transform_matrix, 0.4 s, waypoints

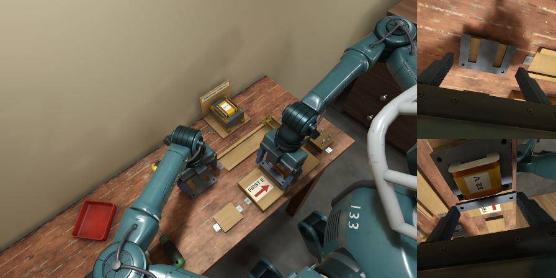R 331 -2 87, -1 26 -97, -100 0 1, 95. L 469 164 55, -1 -1 -100, -1 -100 1, 104. Base. Camera 143 298 787, 47 -28 -84, -61 -78 -9
right matrix: -0.005 -1.000 -0.007 0.331 -0.966 0.003 0.259 -0.002 -0.259 0.008 -0.966 0.087; gripper: 0.095
left matrix: 1.000 -0.009 -0.013 0.469 -0.009 -1.000 -0.008 0.164 -0.013 0.008 -1.000 0.055; gripper: 0.104
base: 0.000 0.000 0.000

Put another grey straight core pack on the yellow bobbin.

right matrix: -0.006 -1.000 -0.006 0.332 -0.966 0.005 0.258 -0.007 -0.258 0.008 -0.966 0.072; gripper: 0.086
